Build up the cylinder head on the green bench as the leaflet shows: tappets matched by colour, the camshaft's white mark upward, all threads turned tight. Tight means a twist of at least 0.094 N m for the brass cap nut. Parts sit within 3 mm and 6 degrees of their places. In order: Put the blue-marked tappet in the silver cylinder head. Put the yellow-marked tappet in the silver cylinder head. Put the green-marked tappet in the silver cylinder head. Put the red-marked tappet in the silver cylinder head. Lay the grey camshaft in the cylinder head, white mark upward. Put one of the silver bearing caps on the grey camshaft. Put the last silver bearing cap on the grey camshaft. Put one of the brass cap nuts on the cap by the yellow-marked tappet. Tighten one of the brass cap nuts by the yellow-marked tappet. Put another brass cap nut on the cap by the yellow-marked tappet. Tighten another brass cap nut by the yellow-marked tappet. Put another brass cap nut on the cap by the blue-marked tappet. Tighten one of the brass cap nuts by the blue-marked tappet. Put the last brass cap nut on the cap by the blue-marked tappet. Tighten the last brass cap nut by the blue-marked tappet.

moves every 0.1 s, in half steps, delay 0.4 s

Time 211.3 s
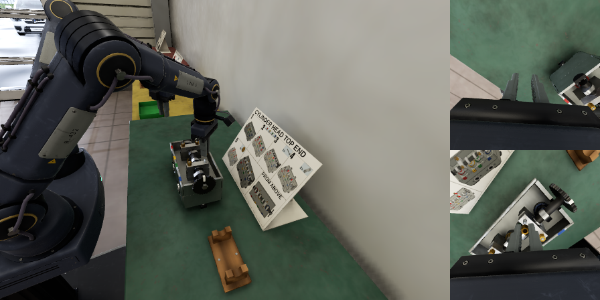C536 R488613397500600500464500407012e453520336 L436609467501600500584500446023e365517456

R499510497500542500500
R499504497500582500500
R499504497500598500500
R499504497500600500500e476492528
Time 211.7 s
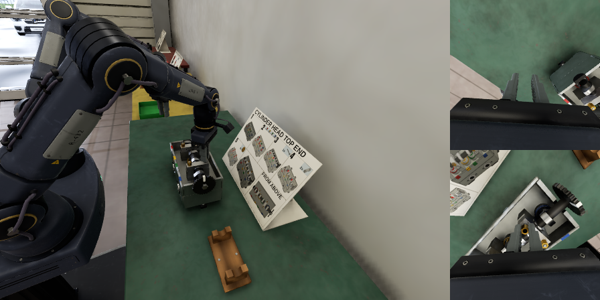C536 R488618397500600500464500407012e454521337 L436609467501600500584500446023e365517456

R499504497500602500500
R499504497500604500500
R499504497500604500500
R499504497500600500500
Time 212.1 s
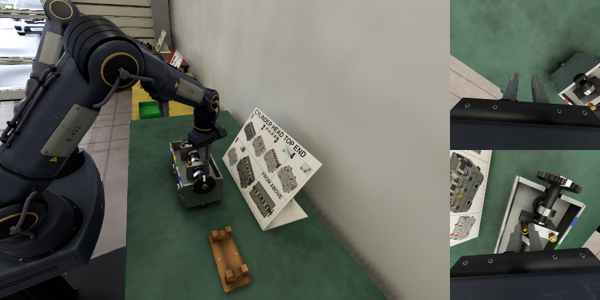C536 R488618397500600500418500443012e450519341 L435609467501600500584500446023e365517456

R499504497500604500500
R499504497500602500500
R499504497500604500500
R499504497500602500500
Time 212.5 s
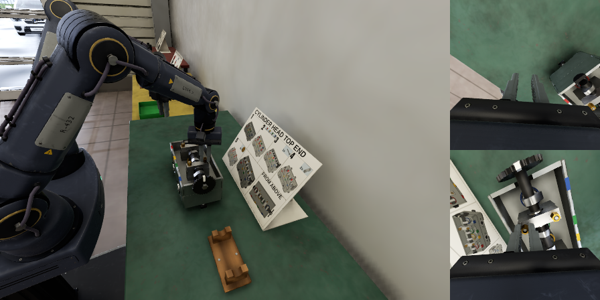C536 R488618397500600500401500517012e445518346 L436609467501600500584500446023e365517456

R499504497500602500500
R499502497500600500500
R499502497500602500500e472506535
R499502497500602500500
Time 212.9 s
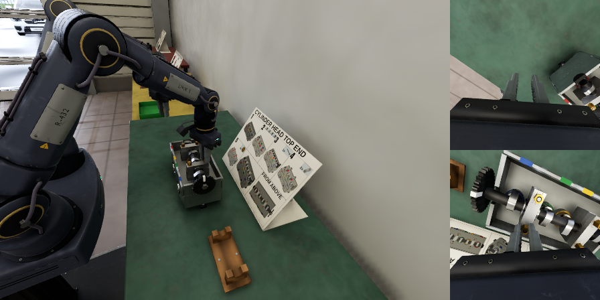C536 R488618397500600500442500581012e440517351 L436609467501600500584500446023e365517456

R499502497500604500500
R499502497501602498500
R499502497501600498500
R499502497500604500500
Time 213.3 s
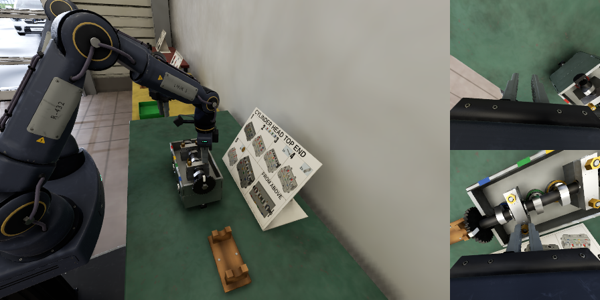C536 R488618397500600500515500599012e434518358 L436609467501600500584500446023e365517456

R499502497500602500500
R499502497500604500500
R499502497500602500500
R499502497500596500500e476522534
